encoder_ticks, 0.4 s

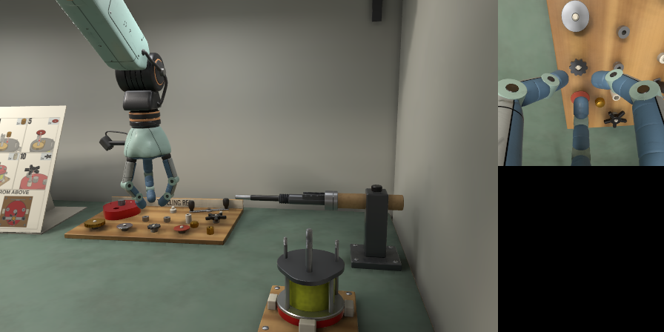R joints -17 47 67 -3 55 33, 590 192 80, 3 1 -100, 97 -24 3, 28, tips 0 -24 147, 18 11 147, -18 11 147. Torso joints 248. Base. Camera -31 -373 309, 86 47 -20, 47 -88 -3
1850,2586,2811,2011,2673,2423,28,0,-24,147,18,11,147,-18,11,147,248,0,0,2048

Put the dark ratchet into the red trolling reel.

1851,2613,2802,2009,2667,2396,0,0,-3,137,-5,-4,133,6,-4,133,248,0,0,2048
